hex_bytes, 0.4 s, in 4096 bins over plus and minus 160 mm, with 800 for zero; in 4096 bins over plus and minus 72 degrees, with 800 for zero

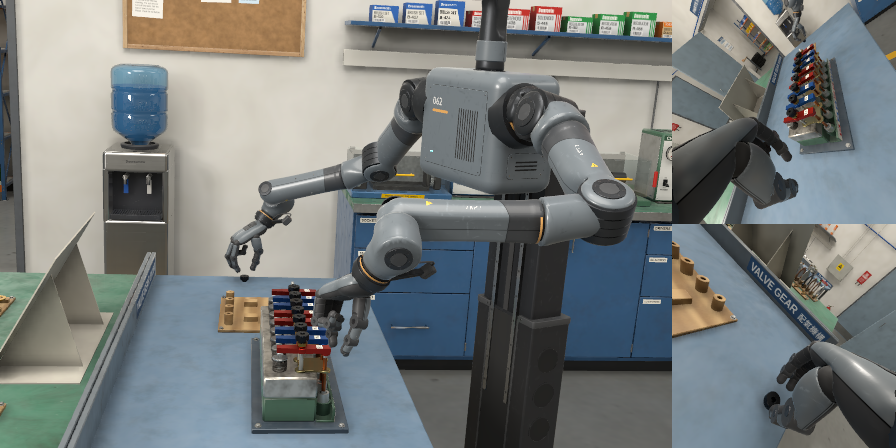R -232 674 2252, 0 100 1, -93 0 -36, 30, tips 16 24 123, 26 70 125, 6 70 124, -13 41 67. L 30 503 1263, -13 98 -11, 66 0 -75, 13, tips 16 -26 123, 25 -67 125, 6 -43 74, -13 -40 67. Base. Camera 719, 1 23 97, 100 -5 0

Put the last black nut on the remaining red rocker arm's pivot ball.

8027F6844800800800B06800800800800800800800800800800800800800800800800800800DD7800800800800800800800800800800800800800800800
